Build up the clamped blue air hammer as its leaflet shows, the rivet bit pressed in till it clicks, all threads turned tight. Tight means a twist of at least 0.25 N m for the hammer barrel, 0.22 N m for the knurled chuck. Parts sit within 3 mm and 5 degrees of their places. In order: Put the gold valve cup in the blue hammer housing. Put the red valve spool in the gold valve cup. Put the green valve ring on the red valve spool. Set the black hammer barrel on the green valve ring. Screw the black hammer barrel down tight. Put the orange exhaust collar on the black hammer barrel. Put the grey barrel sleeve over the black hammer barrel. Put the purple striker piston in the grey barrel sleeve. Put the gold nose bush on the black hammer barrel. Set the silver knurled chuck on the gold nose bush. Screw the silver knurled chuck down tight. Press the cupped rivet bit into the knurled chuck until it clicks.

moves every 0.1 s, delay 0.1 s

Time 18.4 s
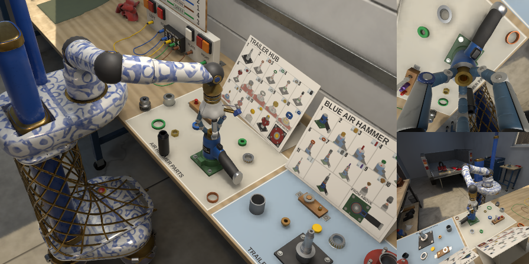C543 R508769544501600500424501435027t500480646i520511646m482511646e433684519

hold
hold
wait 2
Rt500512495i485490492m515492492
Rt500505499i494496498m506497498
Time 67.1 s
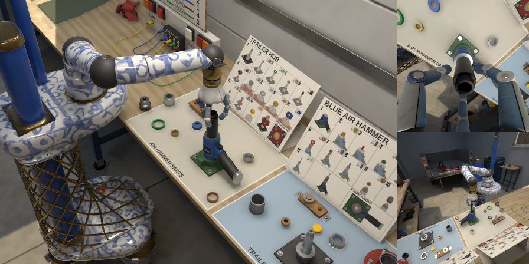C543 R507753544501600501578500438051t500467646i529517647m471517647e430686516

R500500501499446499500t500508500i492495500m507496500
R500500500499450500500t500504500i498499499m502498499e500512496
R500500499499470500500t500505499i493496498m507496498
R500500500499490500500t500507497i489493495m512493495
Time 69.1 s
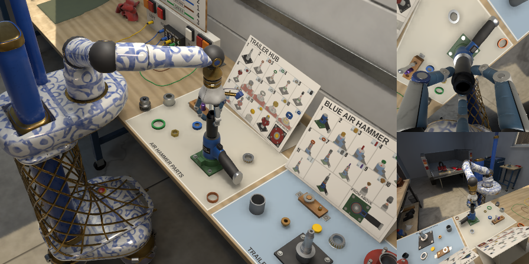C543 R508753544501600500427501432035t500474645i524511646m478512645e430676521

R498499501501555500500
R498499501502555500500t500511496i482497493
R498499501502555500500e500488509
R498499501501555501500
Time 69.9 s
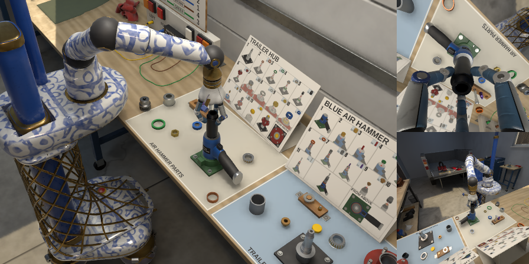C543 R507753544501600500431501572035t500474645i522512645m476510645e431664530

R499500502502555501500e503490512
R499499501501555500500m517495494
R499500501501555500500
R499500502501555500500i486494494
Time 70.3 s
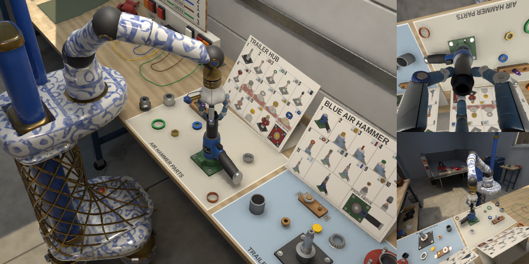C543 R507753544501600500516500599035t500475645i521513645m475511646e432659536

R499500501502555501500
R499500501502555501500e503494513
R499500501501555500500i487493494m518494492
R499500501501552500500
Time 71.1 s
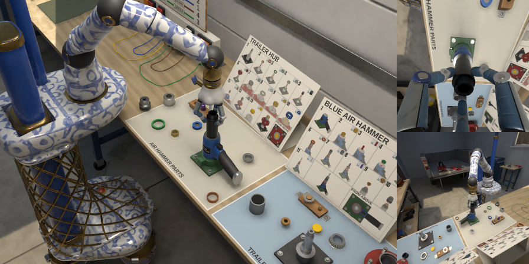C543 R507753544502600500598498519036t500476645i522514646m476513646e434653547

Rt500504498i492496497m509496497
Rt500501500i499500500m501500500
Rt500499500i501500500m499500500
R499500501500496500500t500498500i501501500m499501500
R500500501500477500500t500498500i502501500m499501500
R500500500499457500500t500497500i503501500m499501500e497507486
R500500500499448500500t500497500m499501500
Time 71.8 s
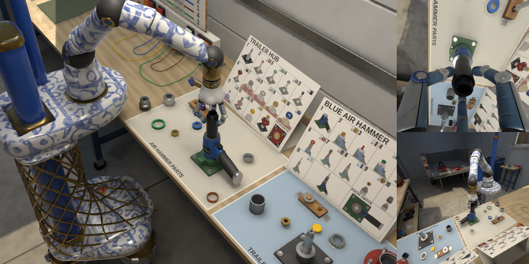C543 R507753544501600501591499543041t500474645i524515646m472514646e434653546

R500499500499446500500i502501500m500501499
R500499501499446500500
R500500500499446500500
R500500500499446500500t500499500i501500500e496512482
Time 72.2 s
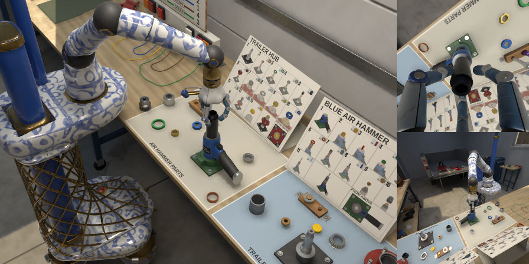C543 R507753544501600501530499595045t500471645i526516646m472515645e432657540

R500500500499447499500t500498501m500501501
R500500500499447499500i501500500
R500500500499446500500m499501501
R501500500499446500500t500499500i501501500
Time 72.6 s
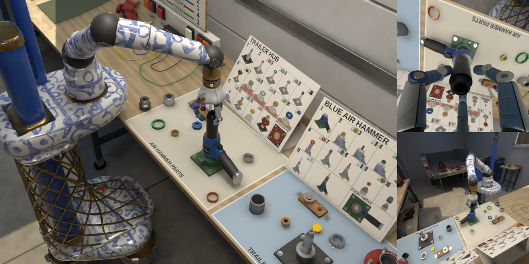C543 R507753544501600500450500587047t500469646i527516646m472516646e431662533

R500500500499447500500t500499500e497514486
R499500500499447500500i501501500
R500500500499446499500t500499501i501500501
R500500500499446499500t500499501
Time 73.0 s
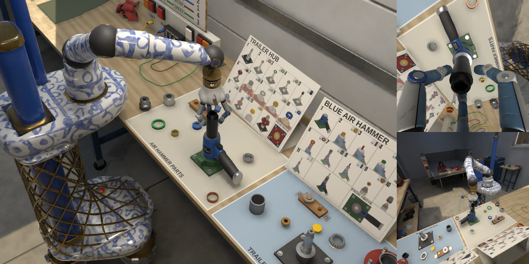C543 R507753544501600500402501522049t500468646i528517646m472516646e430668527

R500500500499446500500e499516488
R500500500499447500500t500499500
R500500500499447500500
R500500500499446500500
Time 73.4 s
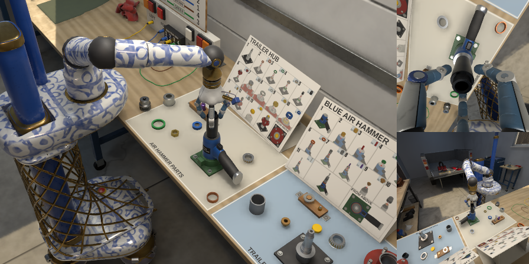C543 R507753544501600501418501443050t500467647i529517647m471516646e429674522

R500500500499446499500e500516491
R500500500499446499500
R500500500499446500500
R500500500499447500500
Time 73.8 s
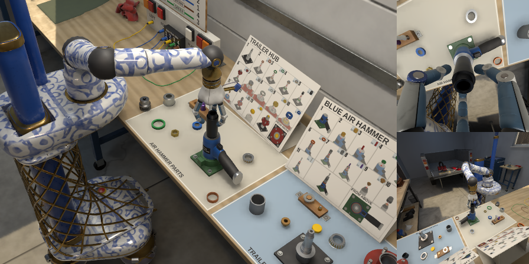C543 R507753544501600501487501401050t500466646i529517647m471516646e429680518

R500500500499447500500e501514494
R500500500499446500500
R500500500499446500500
R500500500499446499500
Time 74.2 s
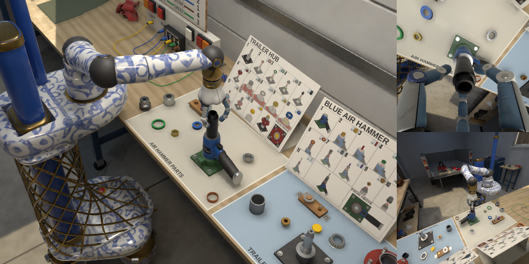C543 R507753544501600501556500417050t500466646i529517647m471516646e430686516

R500500500499446499500t500502500i497498500m502499500e501512496
R500500500498447500500t500508500i492495500m507496500
R500500500498450500500t500507500i496497499m504498500
R500500501499469500500t500504499i494497498m506497499e501508498
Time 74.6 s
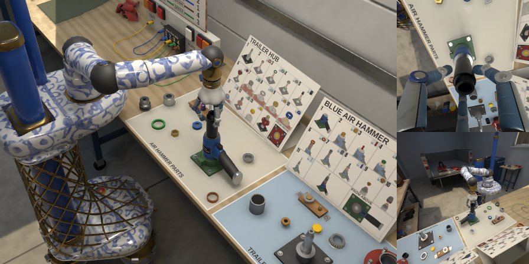C543 R507753544501600500599499485046t500469646i526515647m473515646e430690514

Rt500506497i490494495m510495496
Rt500510495i484491492m517491492
R500500500500505500500i484490492
R499499500501524500500
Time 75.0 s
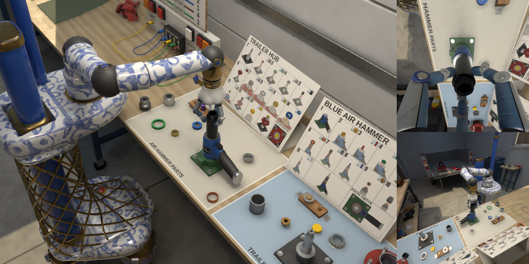C543 R507753544501600500599499512036t500475645i523513646m476513646e430692514

R499499501501544500500i484492493
R499499500501552501500
R499499500501554500500e499490503
R499499500501555500500i483493493
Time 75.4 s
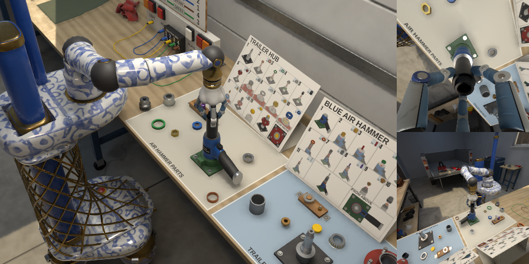C543 R507754544501600500586499449036t500476644i524512645m477513645e430689515

R499499500502555500500
R499499500501555500500
R499499500501555500500e499489504
R499499500501554500500m513492494
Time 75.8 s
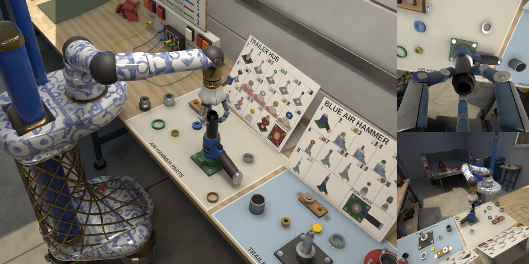C543 R508754544501600500520500402036t500475644i524512646m477513645e430683517

R498499500502554500500
R498499500502555500500
R498499500501555501500i482495493
R498499500501555501500e500487508
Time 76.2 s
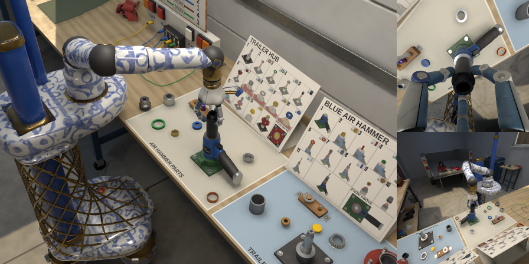C543 R508754544501600501442501419036t500474645i524511646m478512645e429678519

R498499500501554500500i481496493m512493495
R498499500501554500500
R498499501501555500500
R498499501502555500500t500510496i483497493
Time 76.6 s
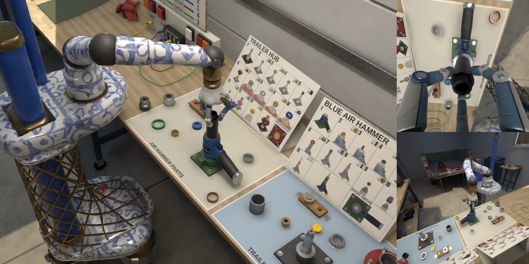C543 R508754544501600500401501488036t500474645i523511645m477511645e430672523

R498499501502555500500e501488510
R499499501501554501500
R499499501501554501500t500511496i485496494
R499499502501555500500
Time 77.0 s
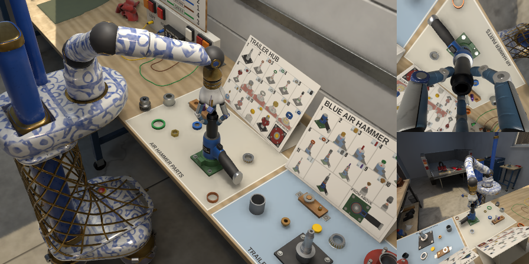C543 R507754544501600500418501557036t500473645i522512645m476510645e430666528

R499499502501555500500
R499499501502554500500m515496494e502489512
R499499501502554500500
R499500501501555501500
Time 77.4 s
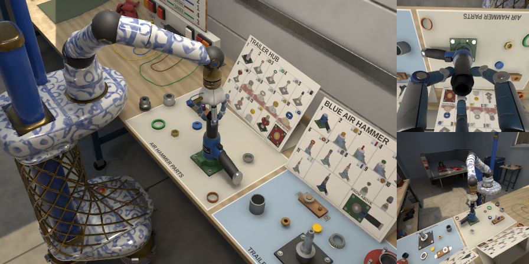C543 R507754544501600501496499600036t500474645i521512645m475510646e431660534

R499500502501555501500i487494495m516495494
R499499502501554500500e503491513
R499499501501554500500
R499500501501555500500
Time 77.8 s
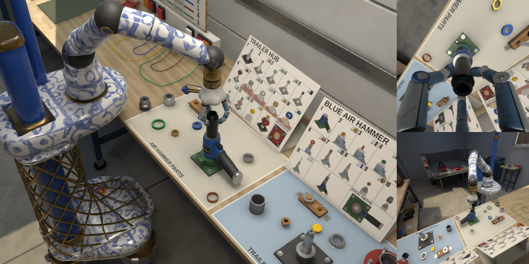C543 R507754544501600500564499577036t500475645i521513645m475511646e433656541

R499500501501551500500
R499500501501531500500t500508497i486492494m517494493
R499500501501511500500
hold
